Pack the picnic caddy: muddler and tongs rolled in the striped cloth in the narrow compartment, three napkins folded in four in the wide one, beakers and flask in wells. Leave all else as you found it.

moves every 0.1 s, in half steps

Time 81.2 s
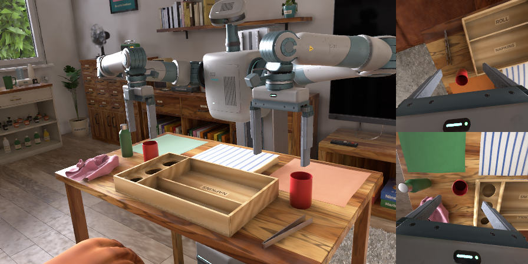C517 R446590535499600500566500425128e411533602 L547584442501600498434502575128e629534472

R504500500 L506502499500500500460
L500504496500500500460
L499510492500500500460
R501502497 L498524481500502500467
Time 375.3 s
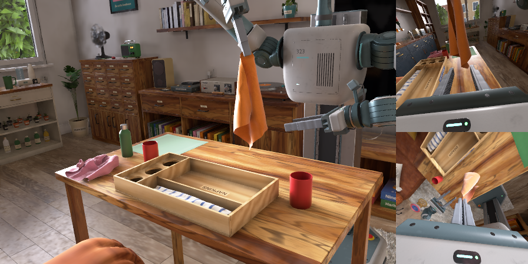C517 R540526524524595480494521598002e499457619 L569579500426526562564500577050e702553448

hold
hold
hold
hold
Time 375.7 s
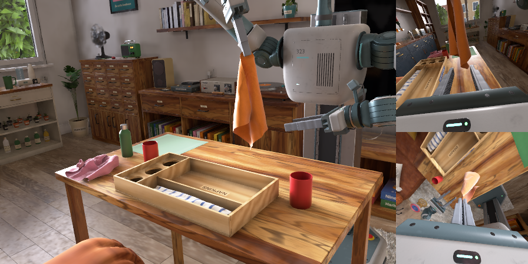C517 R540526524524595480494521598002e499457619 L569579500426526562564500577050e702553448

hold
hold
hold
hold
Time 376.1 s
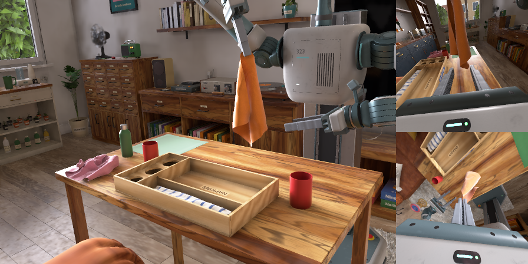C517 R540526524524595480494521598002e499457619 L569579500426526562564500577050e702553448

hold
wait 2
R501502504503500500500
R501502504508502501500
R500500503516504500500
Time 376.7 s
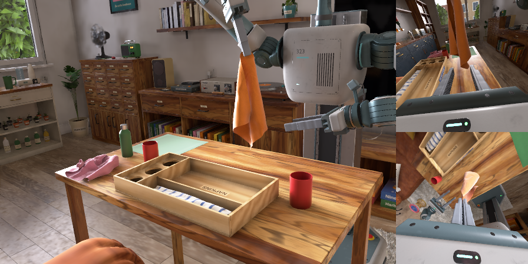C517 R540526525523596483495519598002e499457618 L568579500426526562564500577050e702553448

R500502503524506501500 L501502502
R498502504528506500500
R497502505533506502500
R497502505533506502500
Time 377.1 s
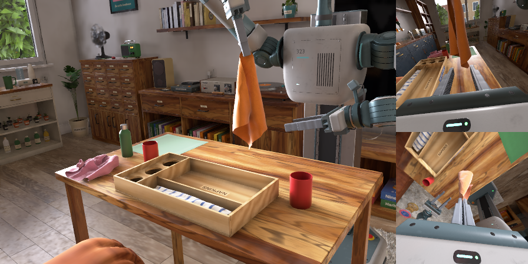C517 R539526525523597498498503600002e502455610 L569579500426526562564500577050e702553448

R497502505534506503500
R498502507534506503500
R498502507535504502500
R497502505535504502500
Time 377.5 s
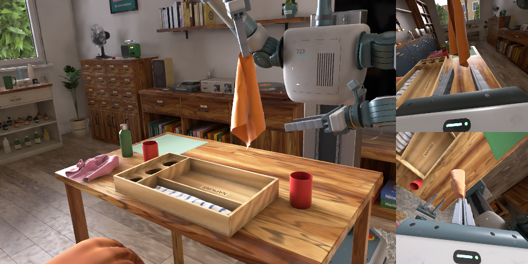C517 R539525525522596516501483599002e506454599 L569579500426526562564500577050e702553448

R497502505534502503500
R497502505531502503500
R498502507528500503500
R498500507524500504500
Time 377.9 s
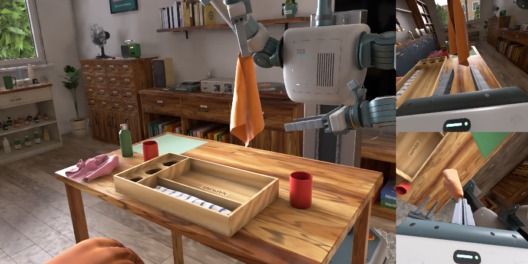C517 R539525526521592532502466594002e510455589 L569579500426526562564500577050e702553448

R498502507517500502500
R498502504510500502500
hold
hold
